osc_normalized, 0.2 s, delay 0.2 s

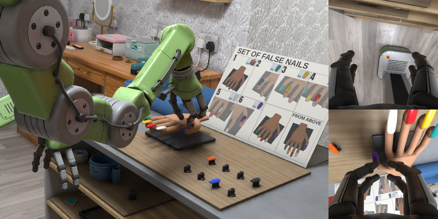R 667 25 863, 43 16 -89, 0 98 17, 18, tips 18 -17 146, 18 17 146, -18 16 146, -18 -17 146. L 340 207 683, -1 0 -100, 11 -99 0, 126, tips 18 74 147, 18 -74 147, -18 -74 147, -18 74 147. Base. Camera -178 -838 1246, 63 72 -29, 77 -64 7

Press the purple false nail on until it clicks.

[0.000, -0.002, -0.032, 0.000, 0.000, 0.000, 0.70, 0.000, 0.000, 0.000, 0.000, 0.000, 0.000, 0.000, 0.000, 0.000, 0.000, 0.000, 0.000, 0.000, 0.000, 0.000, 0.000, 0.000, 0.000, -1.00, 0.000, 0.000, 0.000, 0.000, 0.000, 0.000, 0.000, 0.000, 0.000, 0.000, 0.000, 0.000, 0.000, 0.000, 0.000]
